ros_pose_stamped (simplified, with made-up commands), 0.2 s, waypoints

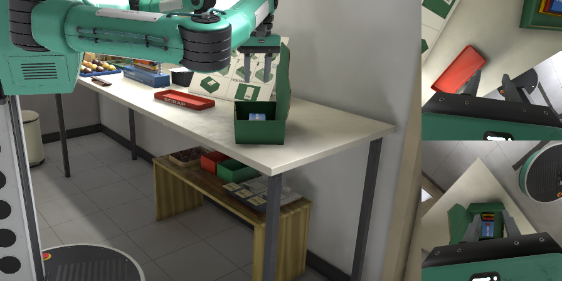R 628 -145 222, -1 3 -100, -100 8 1, 44. L 559 270 207, 2 -4 -100, -34 -94 3, 44. Base. Camera 255 -1302 483, 19 92 -35, 98 -20 0
right_pose: {position: {x: 0.6282, y: -0.1448, z: 0.2220}, orientation: {x: -0.678, y: 0.734, z: 0.013, w: 0.006}}
right_gripper: {position: 0.0438}
left_pose: {position: {x: 0.5594, y: 0.2703, z: 0.2075}, orientation: {x: 0.985, y: -0.172, z: 0.013, w: 0.018}}
left_gripper: {position: 0.0439}
base: {forward: 0.0000, left: 0.0000, turn_left: 0.000}

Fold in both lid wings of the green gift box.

right_pose: {position: {x: 0.6827, y: -0.1473, z: 0.2270}, orientation: {x: -0.649, y: 0.760, z: 0.013, w: 0.016}}
left_pose: {position: {x: 0.5867, y: 0.2572, z: 0.2103}, orientation: {x: 0.967, y: -0.253, z: 0.024, w: 0.028}}
base: {forward: -0.0002, left: 0.0000, turn_left: 0.000}
